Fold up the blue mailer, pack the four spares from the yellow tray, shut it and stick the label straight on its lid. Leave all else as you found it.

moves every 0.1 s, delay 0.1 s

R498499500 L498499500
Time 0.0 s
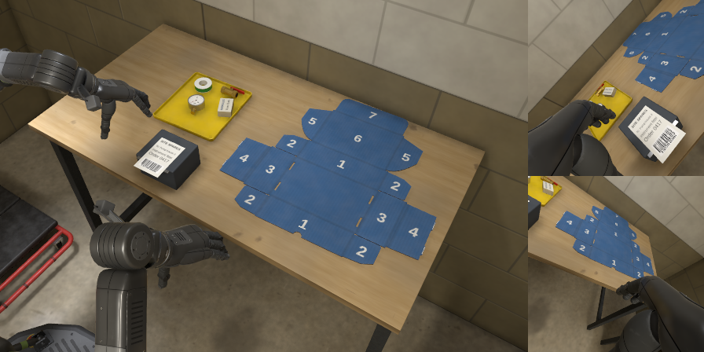C550 R465707372500600500574500567096t515488623i521606624m504606625r487607622l472604602e444703291 L419705465500600500426500433096t515512623i521394624m504394625r487393622l472396602e335684485

R498496500 L498496500
R498489499e500495501 L498489499e504502497
R498480499501500499500e499487502 L497480499501500499500e505499494
R497473499e498480502 L497473499e505494492
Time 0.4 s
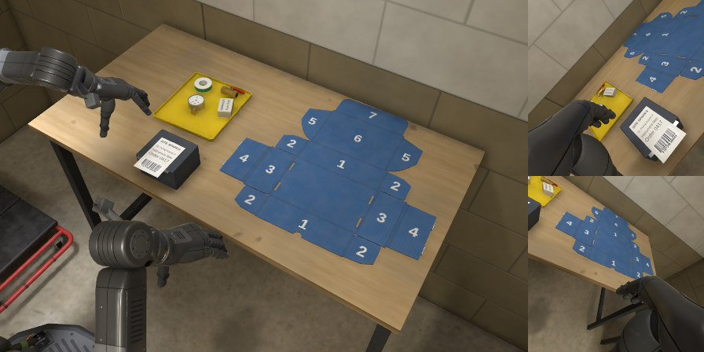C550 R465705372500600500574500567096t515488623i521606624m504606625r487607622l472604602e444703292 L419703465500600500426500433096t515512623i521394624m504394625r487393622l472396602e336684485

R497470499e500479505 L497470499e506491490
R498472500e499479505 L499473500e505489491
R499474501e499478504 L500475500e503486491
R499477501e497478501 L499478501e501485493
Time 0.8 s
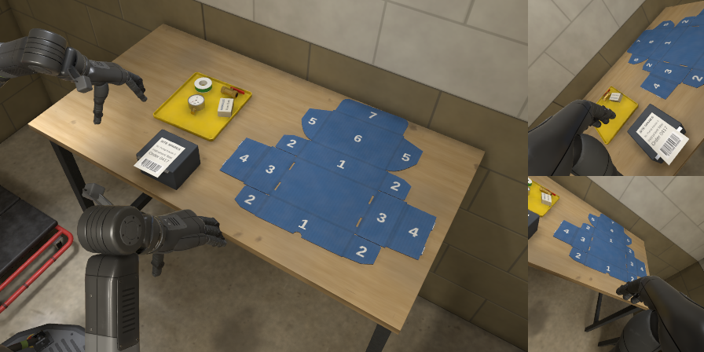C550 R465694372500600501574499567096t515488623i521606624m504606625r487607622l472604602e444695293 L418692464500600501426501433096t515512623i521394624m504394625r487393622l472396602e338681482

R499477501e497478501 L498478500e501486493
R499476500e497477501 L498476501e502485493
R499479500e497479500 L499479501e502487493
R499479500e498479500 L500480501e503488492
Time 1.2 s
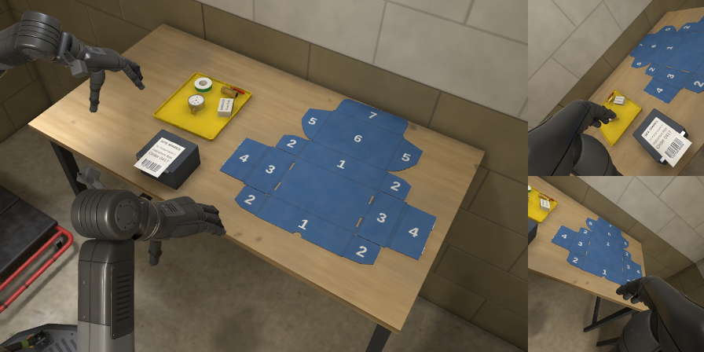C550 R465685372500600501575499567096t515488623i521606624m504606625r487607622l472604602e443686293 L418683465500600501426501433096t515512623i521394624m504394625r487393622l472396602e338675479

R499479501e498479501 L500480501e504489492
R499481501499500500500e498479500 L499482501499500500500e504491492
R499489501e497484498 L499490500e504498493
Le504504495
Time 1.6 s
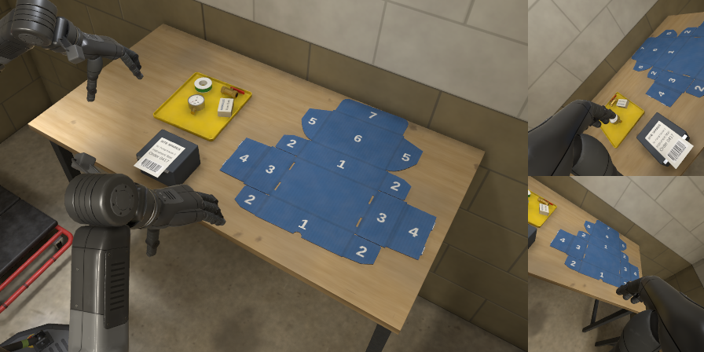C550 R465678372500600500574500567096t515488623i521606624m504606625r487607622l472604602e442678294 L419676465500600500426500433096t515512623i521394624m504394625r487393622l472396602e339670476

hold
hold
hold
hold
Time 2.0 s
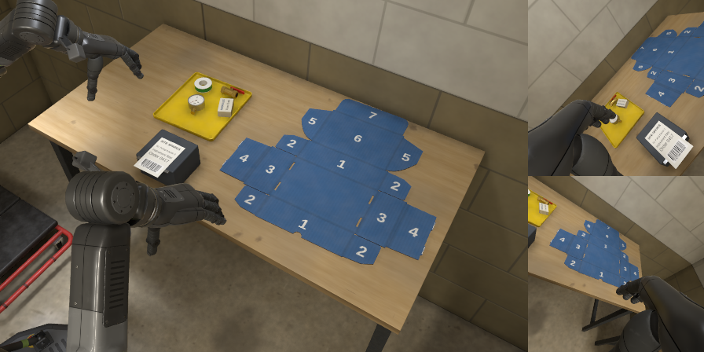C550 R465678372500600500574500567096t515488623i521606624m504606625r487607622l472604602e441676293 L419676465500600500426500433096t515512623i521394624m504394625r487393622l472396602e340672475

hold
B500497501
B501492502
B502486504
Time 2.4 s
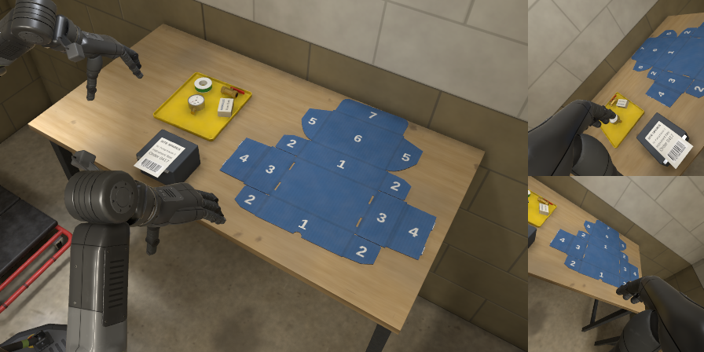C550 R465678372500600500574500567096t515488623i521606624m504606625r487607622l472604602e442676293 L419676465500600500426500433096t515512623i521394624m504394625r487393622l472396602e340671475

B503480505
R501500499 B504473507
B505467509
B506461511
